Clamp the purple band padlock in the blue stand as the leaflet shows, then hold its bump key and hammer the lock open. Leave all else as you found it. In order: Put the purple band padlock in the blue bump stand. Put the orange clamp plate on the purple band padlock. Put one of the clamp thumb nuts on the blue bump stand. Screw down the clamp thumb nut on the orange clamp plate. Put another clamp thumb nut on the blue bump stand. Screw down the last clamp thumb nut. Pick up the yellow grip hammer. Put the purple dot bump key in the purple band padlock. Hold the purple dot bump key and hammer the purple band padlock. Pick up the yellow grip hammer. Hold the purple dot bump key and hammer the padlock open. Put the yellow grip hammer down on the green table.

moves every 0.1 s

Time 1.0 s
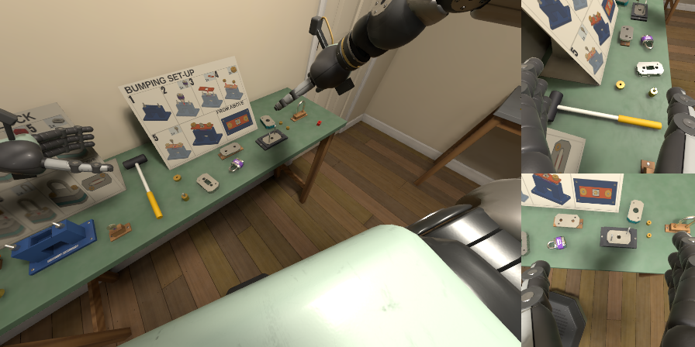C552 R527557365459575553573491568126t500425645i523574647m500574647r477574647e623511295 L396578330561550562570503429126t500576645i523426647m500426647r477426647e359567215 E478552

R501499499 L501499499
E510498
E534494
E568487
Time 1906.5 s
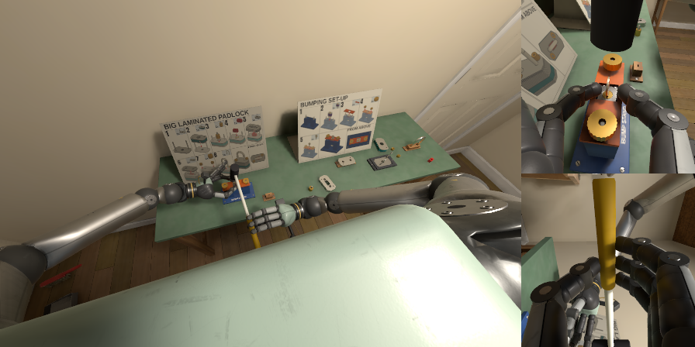C558 R495644290406487467516402493012t500484645i523515646m500513647r477513646e619594295 L472661337589531533534503406015t500519645i523400631m500486646r477398629e378596254 E484558

L501499500t500497500
Lt500497500
hold
Lt500498499
hold
Lt500498499
L500499499
L500498499
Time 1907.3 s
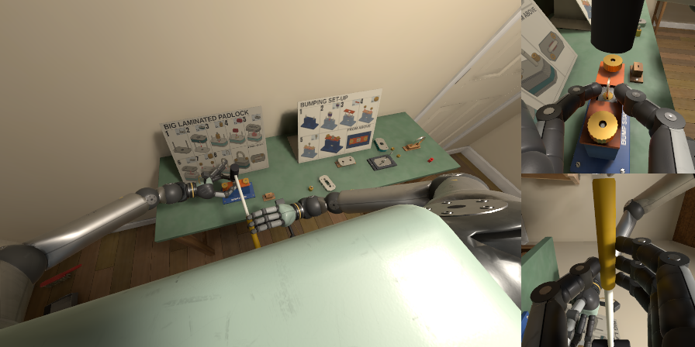C558 R495644290406487467516402493012t500484645i523515646m500513647r477513646e619594295 L472661337589531533534503406012t500515645i523399631m500486646r477397629e378596254 E484558

hold
Lt500500501
Lt500501500
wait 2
L499499499500500499500
hold
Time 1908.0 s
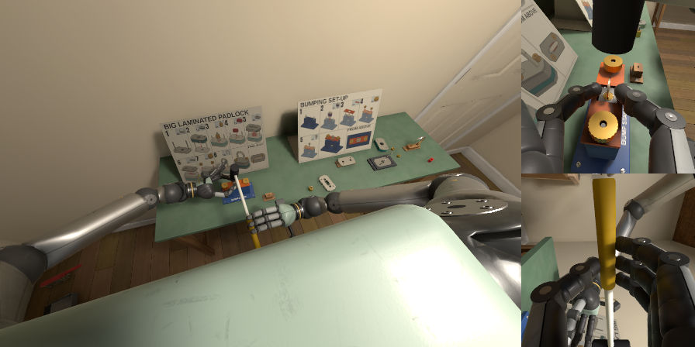C558 R495644290406487467516402493012t500484645i523515646m500513647r477513646e619594295 L472661337589530533534503406012t500516645i523399631m500486646r477397629e378596254 E484558

L499499498
hold
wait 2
Lt500497500i500498498m500503500
Lt500496500m500504500
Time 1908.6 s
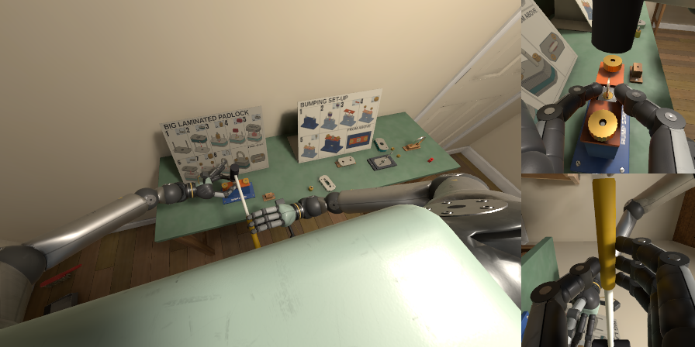C558 R495644290406487467516402493012t500484645i523515646m500513647r477513646e619594295 L472661337589530533534503406010t500515645i523399631m500487646r477397629e378596253 E484558

Lt500496500m500504500
Lt500496500i500498498m500504500
Lt500496500m500504500
Lt500496500m500504500
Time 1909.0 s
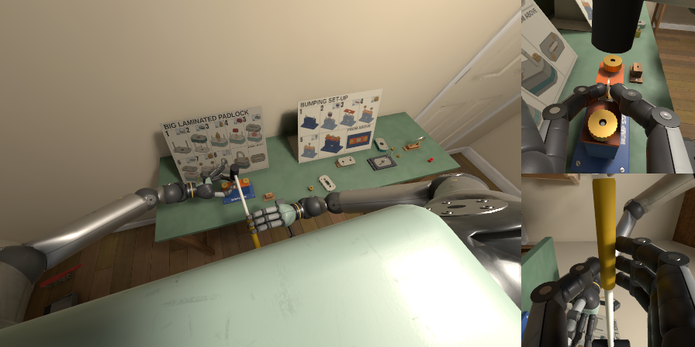C558 R495644290406487467516402493012t500484645i523515646m500513647r477513646e619594295 L472661337589530533534503406001t500510645i523400632m500491647r477397629e378596253 E484558

Lt500496500m500505500
Lt500499500m500501500
Lt500493496i500499499m500513493r500503502
Lt500485491i500502501m500525485r500506505
Lt500479488i500505504m500532479r500506505
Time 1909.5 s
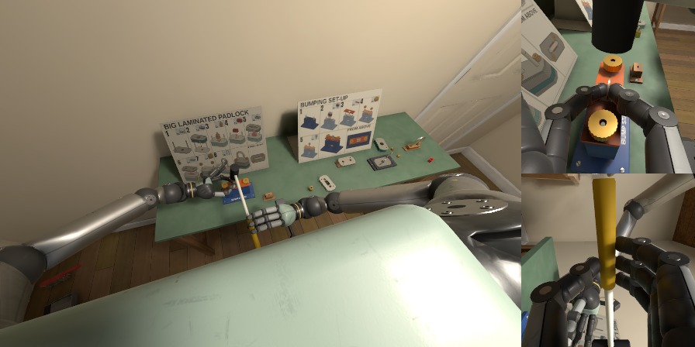C558 R495644290406487467516402493012t500484645i523515646m500513647r477513646e619594295 L472661337589530533534503406000t500508644i523402633m500494646r477400631e378596253 E484558

Lt500481489i500506504m500530480r500506505
Lt500481489i500504503m500530480r500506505
Li500502502r500507505
Lr500507504
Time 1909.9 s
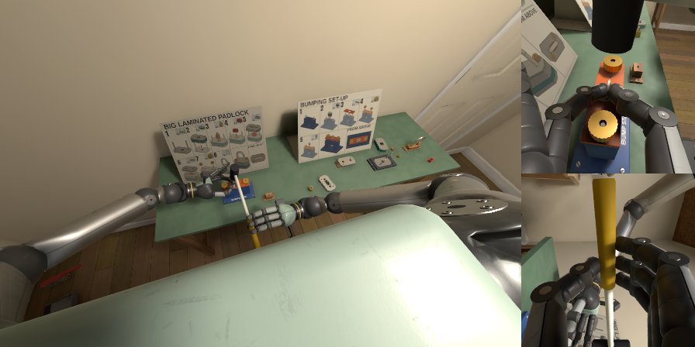C558 R495644290406487467516402493012t500484645i523515646m500513647r477513646e619594295 L472661337589530533534503406000t500507643i523411640m500494646r477407637e378596253 E484558

Li500501500r500507504
Lr500507504
Li500503502r500507504
Li500505503r500507504
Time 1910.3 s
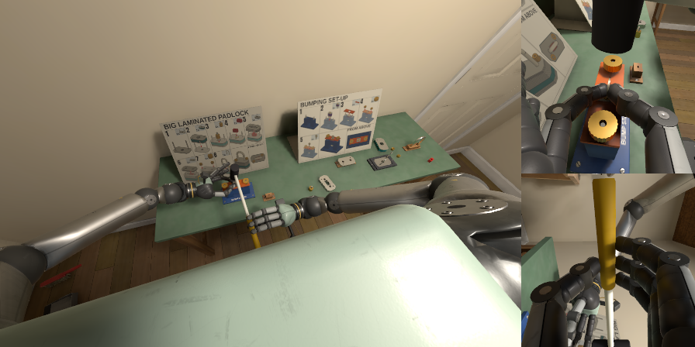C558 R495644290406487467516402493012t500484645i523515646m500513647r477513646e619594295 L472661337589530533534503406000t500507643i523412640m500494646r477416642e378596253 E484558

hold
Li500502501r500504502
Li500502501
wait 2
L500498499
L500497499
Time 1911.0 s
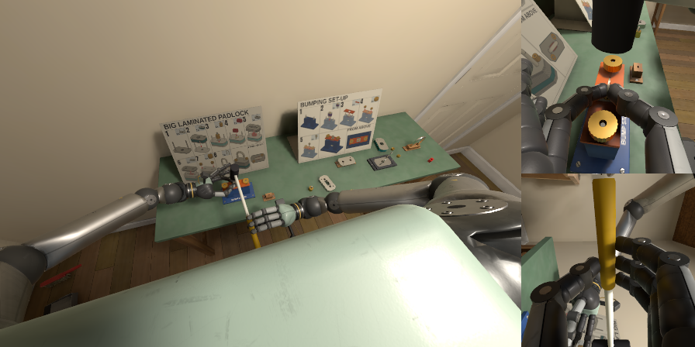C558 R495644290406487467516402493012t500484645i523515646m500513647r477513646e619594295 L472661337589530533534503406000t500507643i523417643m500494646r477422645e378596253 E484558

hold
hold
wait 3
L500497498
hold
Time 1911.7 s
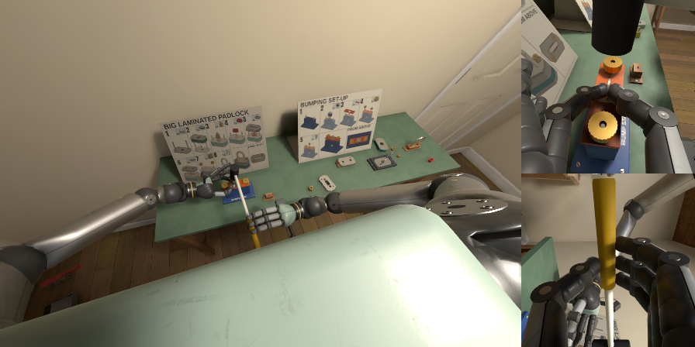C558 R495644290406487467516402493012t500484645i523515646m500513647r477513646e619594295 L472660337589530533534503406000t500507643i523417643m500494646r477422645e378596253 E484558

hold
hold
hold
L499499499
Ri500485494
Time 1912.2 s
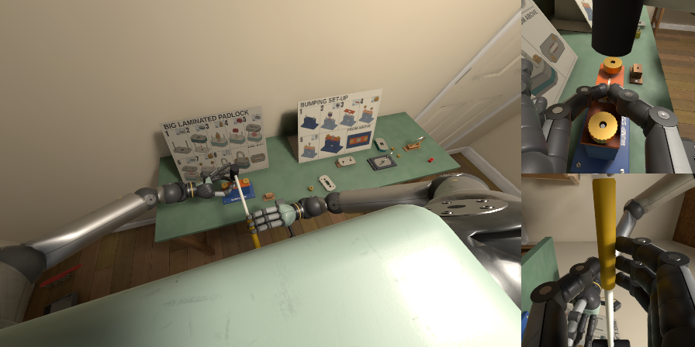C558 R495644290406487467516402493012t500484645i523515646m500513647r477513646e619594295 L472660337589530533534503406000t500507643i523417643m500494646r477422645e377596253 E484558

hold
hold
L500499499500504500500
L499499500500508500500
L500499501500509500500
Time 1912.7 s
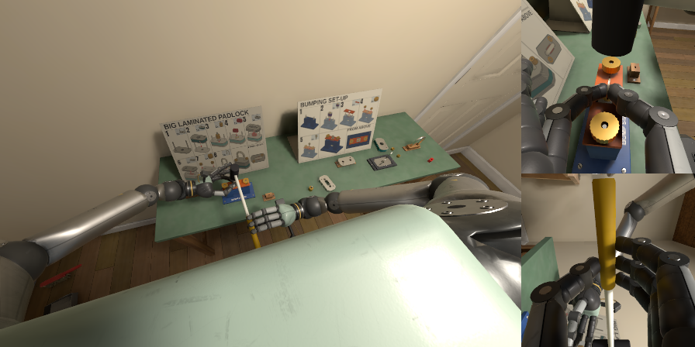C558 R495644290406487467516402493012t500484645i523515646m500513647r477513646e619594295 L472660337591530528528503404000t500507643i523417643m500494646r477422645e378595256 E484558

L500499500500508500500
L499500500500505500500
L499502499
hold
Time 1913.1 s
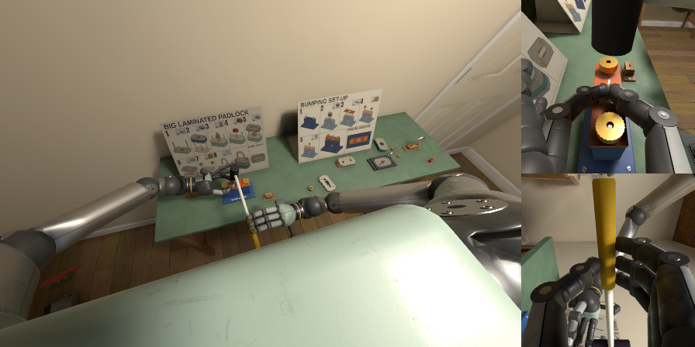C558 R495644290406487467516402493012t500484645i523515646m500513647r477513646e619594295 L472660337593530520520503402000t500507643i523417643m500494645r477422645e380594261 E484558

hold
hold
R502475496507501504500
R502450493515502509500
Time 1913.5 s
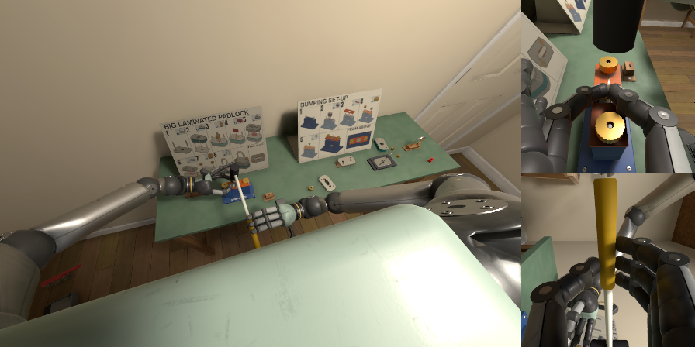C558 R495640289407486467518402490012t500484645i523515646m500513647r477512646e620592295 L472660337593530520520503402000t500507643i523417643m500494645r477422645e380594261 E484558

R491433493521503510500
R480436495521503508500e506481508
R487483496506500503500
R501537498488498497500
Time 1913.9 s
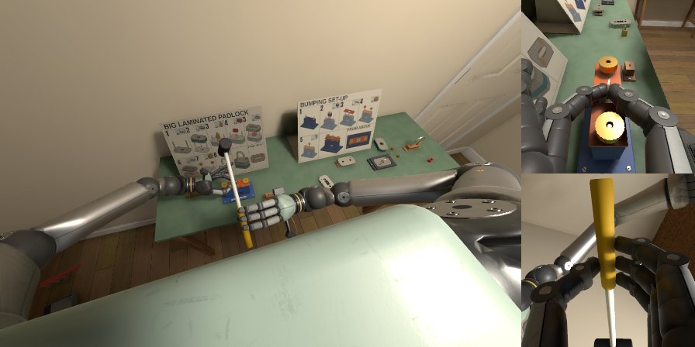C558 R490619288407484467527409468012t500484645i523513646m500513647r477514647e623586297 L472660338593530521521503402000t500507643i523417643m500494645r477422645e380594261 E484558

R513573505477496492500 L500502499
R518586511473495491500 L500503499
R518590513471495490500 L500504499
R515557509481497493500
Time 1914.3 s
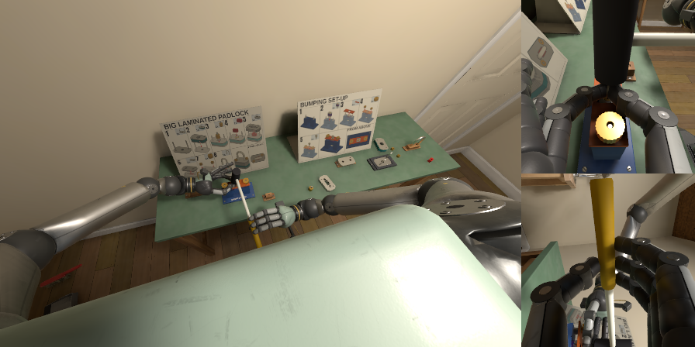C558 R497654291407483467516401507012t500484645i523512645m500513647r477515647e613601295 L472661338593530521521503402000t500507643i523417643m500494645r477422645e380594261 E484558

R509485500505501501500i500490495m500487495r500486495 L500504499
R505429492523504507500i500494497r500480493e535454503
R502418490525505508500i500491496r500486495 L500504498
R493469494509502503500i500487494r500491496
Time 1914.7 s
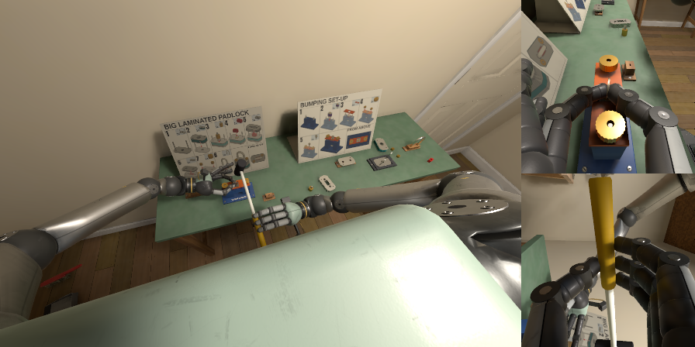C558 R499636290407484467522403486011t500484645i523514645m500513647r477513647e623589294 L472661338593530521520503402000t500507643i523417643m500494645r477422645e381594261 E484558

R485525500493498497500
R487531502491498497500
hold
R499501499
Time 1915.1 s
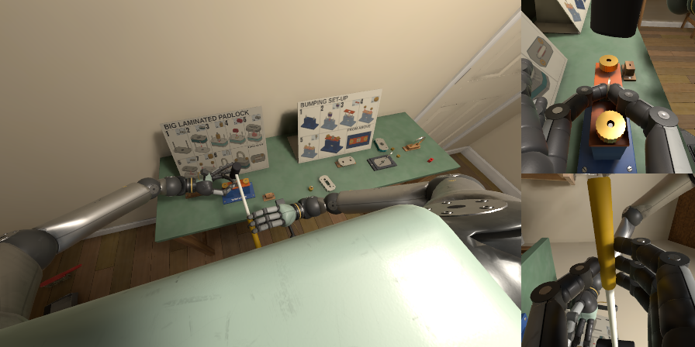C558 R495644290407484467519402494011t500484645i523513645m500513647r477513647e618595295 L472661338593529520520503402000t500507643i523417643m500494645r477422645e381594261 E484558

hold
L500503499500502501500
L500502500500510501500
R500499500 L500501502499517501500
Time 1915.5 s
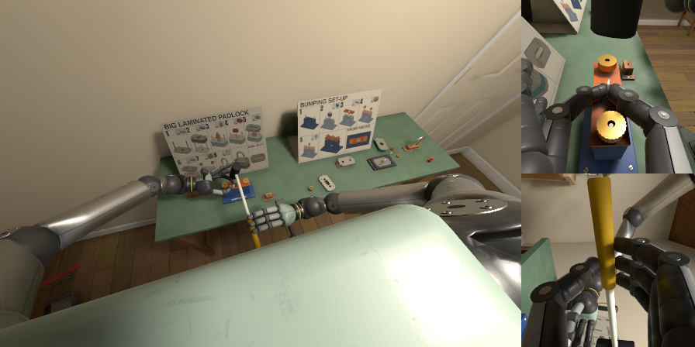C558 R495644290407484467519402494011t500484645i523513645m500513647r477513647e618595295 L472661338594530515515504401000t500507643i523417643m500494645r477422645e382593265 E484558

L500500502499513501500
hold
hold
hold
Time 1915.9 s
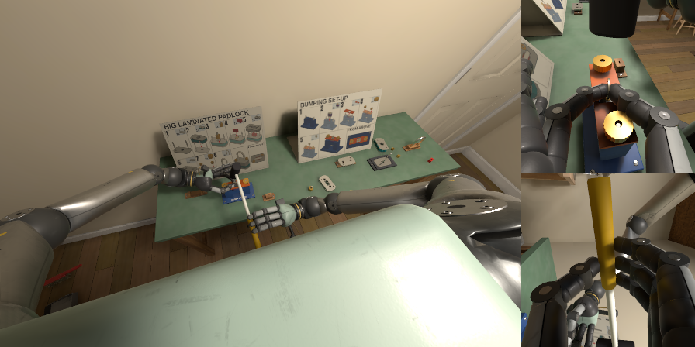C558 R495644290407484467519402494011t500484645i523513645m500513647r477513647e618595295 L472661338595530504503503400000t500508643i523417643m500495645r477422645e385590271 E484558

L500501498500492500500
L500501496500483500500
L500501494500480500500
L500501494500480500500e487512464
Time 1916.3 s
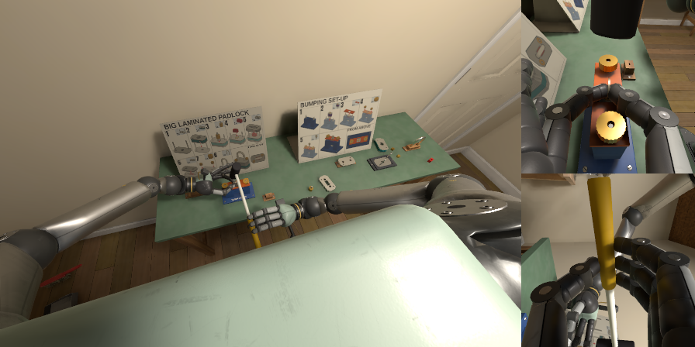C558 R495644290407484467519402494011t500484645i523513645m500513647r477513647e618595295 L472661337592530523523503403000t500508643i523417643m500495645r477422645e380595259 E484558

Ri500488496 L500503496500486500500
L500504497500492500500
L499502498500498500500
L499501498500502500500
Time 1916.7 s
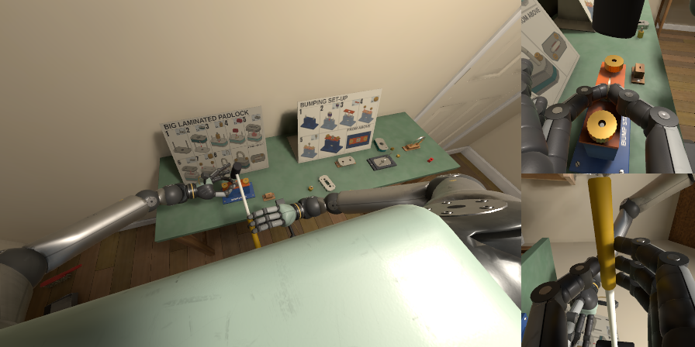C558 R495644290407484467519402494011t500484645i523513646m500513647r477513646e618595295 L472661337589530535536503407000t500508643i523417643m500495645r477422645e378597253 E484558

hold
hold
hold
L499500498
L500499498
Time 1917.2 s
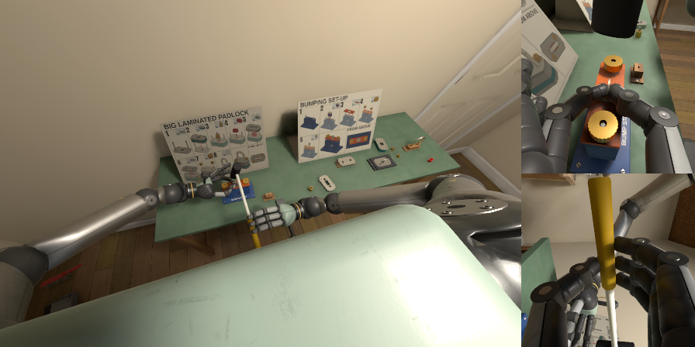C558 R495644290407484467519402494011t500484645i523513646m500513647r477513646e618595295 L472661337589530534534503406000t500508643i523417643m500494645r477422645e378597253 E484558

hold
hold
hold
hold
L499498498
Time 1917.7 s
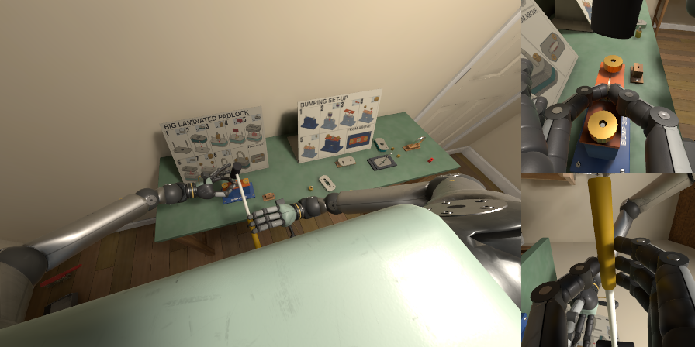C558 R495644290407484467519402494011t500484645i523513646m500513647r477513646e618595295 L472661337589530534534503406000t500507643i523417643m500494645r477422645e378596253 E484558

hold
hold
hold
L500497499
hold
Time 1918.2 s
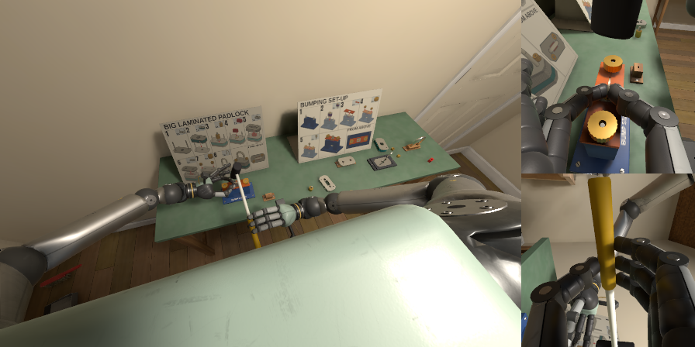C558 R495644290407484467519402494011t500484645i523513646m500513647r477513646e618595295 L472661337589530533534503406000t500508643i523417643m500494645r477422645e378596253 E484558

hold
hold
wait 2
L499497498
hold
